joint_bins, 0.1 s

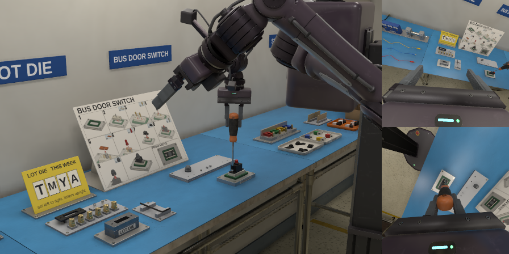R joints 119 35 -129 126 -59 7 -116, 369 -140 1108, 0 0 -100, 93 36 0, 31. L joints 113 147 -67 132 -83 34 -99, 255 462 1328, 73 -23 -64, -16 -97 16, 110. Torso joints 919. Base. Camera -199 1287 1510, 44 -86 -26, -89 -46 0

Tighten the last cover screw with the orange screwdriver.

128 128 128 128 128 128 128 50 128 128 128 128 128 128 128 255 128 128 128 128
